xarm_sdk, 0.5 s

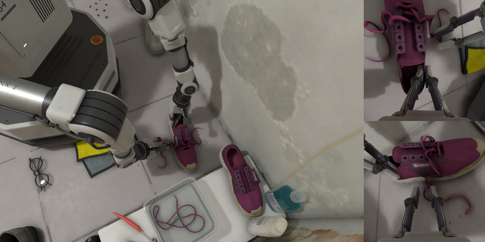R 531 -89 42, 42 59 -69, 51 -78 -36, 24. L 538 6 63, -11 -35 -93, -85 -45 27, 4. Camera 648 -360 947, -8 40 -91, 95 32 5
right.set_servo_cartesian([530.9, -88.9, 41.6, -152.2, -39.2, 14.7])
right.set_gripper_position(214)
left.set_servo_cartesian([537.9, 5.9, 63.3, 164.0, -14.2, -58.1])
left.set_gripper_position(31)

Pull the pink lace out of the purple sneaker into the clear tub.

right.set_servo_cartesian([531.1, -89.0, 41.8, -152.2, -39.2, 14.6])
right.set_gripper_position(2)
left.set_servo_cartesian([538.3, 5.8, 63.6, 164.1, -14.5, -58.1])
left.set_gripper_position(3)
